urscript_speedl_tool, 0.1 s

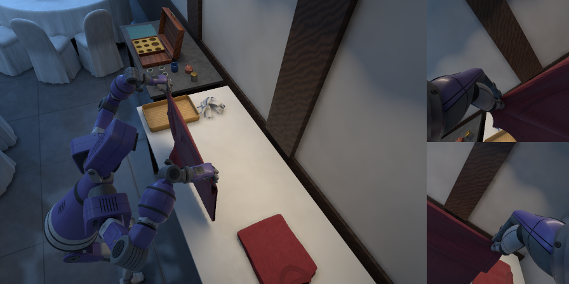R 29 975 663, 38 91 16, 84 -41 35, 0, tips 16 37 125, 22 51 126, 9 53 126, -12 47 122. L -212 976 1232, 38 91 16, -84 41 -36, 0, tips 16 -38 125, 21 -53 126, 7 -53 126, -13 -48 122. Base. Camera 1416, 3 75 66, 100 -4 0

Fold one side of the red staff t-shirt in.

speedl(in_tool([0.001, 0.056, 0.111, 0.11, 0.00, 0.00]), a=5) # right
rq_move(255) # right
set_thumb([0.000, 0.000, 0.000]) # right
set_index([0.000, 0.000, 0.000]) # right
set_middle([0.000, 0.000, 0.000]) # right
set_ring([0.000, 0.000, 0.000]) # right
speedl(in_tool([0.001, -0.058, 0.107, -0.11, 0.00, 0.01]), a=5) # left
rq_move(255) # left
set_thumb([0.000, 0.000, 0.000]) # left
set_index([0.000, 0.000, 0.000]) # left
set_middle([0.000, 0.000, 0.000]) # left
set_ring([0.000, 0.000, 0.000]) # left
set_base([0.000, 0.000, 0.00])
